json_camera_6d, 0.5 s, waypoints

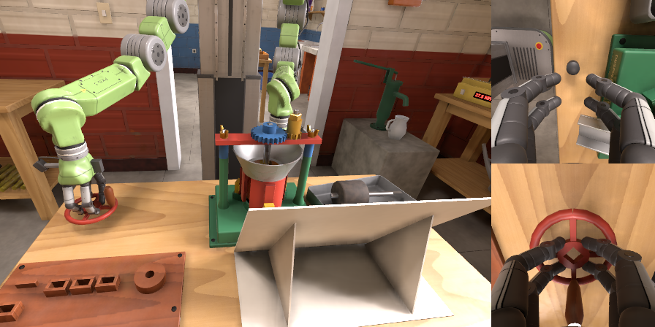R -401 109 648, -5 86 50, -13 -51 85, 19, tips 19 -17 145, 18 19 145, -18 19 146, -18 -18 146. L 93 12 828, -5 86 50, 14 50 -85, 32, tips 19 24 146, 18 -24 147, -18 -24 147, -18 24 146. Base. Camera 490, 5 -86 -50
{"right": {"position": [-0.401, 0.109, 0.648], "rotation": [-0.990, 0.025, -0.140, -0.133, -0.507, 0.852], "gripper": 0.019, "thumb": [0.019, -0.017, 0.145], "index": [0.018, 0.019, 0.145], "middle": [-0.018, 0.019, 0.146], "ring": [-0.018, -0.018, 0.146]}, "left": {"position": [0.093, 0.012, 0.828], "rotation": [0.989, -0.029, 0.142, 0.137, 0.504, -0.853], "gripper": 0.032, "thumb": [0.019, 0.024, 0.146], "index": [0.018, -0.024, 0.147], "middle": [-0.018, -0.024, 0.147], "ring": [-0.018, 0.024, 0.146]}, "base": [0.000, 0.000, 0.000]}

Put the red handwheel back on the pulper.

{"right": {"position": [-0.343, 0.016, 0.593], "rotation": [-0.989, 0.029, -0.146, -0.141, -0.506, 0.851], "gripper": 0.004, "thumb": [0.018, 0.002, 0.136], "index": [0.018, -0.010, 0.131], "middle": [-0.018, -0.010, 0.131], "ring": [-0.018, 0.012, 0.131]}, "left": {"position": [0.093, 0.011, 0.828], "rotation": [0.989, -0.028, 0.143, 0.137, 0.503, -0.853], "gripper": 0.032, "thumb": [0.019, 0.024, 0.146], "index": [0.018, -0.024, 0.147], "middle": [-0.018, -0.025, 0.147], "ring": [-0.018, 0.024, 0.147]}, "base": [-0.001, 0.000, 0.000]}
